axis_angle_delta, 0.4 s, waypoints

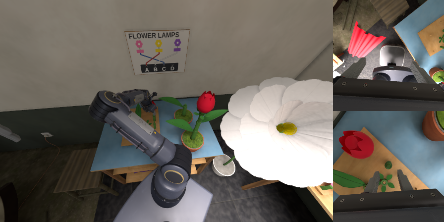R 443 -473 136, -1 -24 -97, -100 2 0, 43. L 432 109 537, 0 0 -100, 0 -100 0, 110. Base. Head -55 48. Camera 18 -65 804, 38 -55 -75, -82 -57 0

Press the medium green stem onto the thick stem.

right position: 0.0 -2.3 -8.7; rotation: 0.78 -0.61 0.17 0.5
left position: 0.0 0.0 0.0; rotation: -0.01 -1.00 0.03 0.1
base: 0.0 0.0 0.0
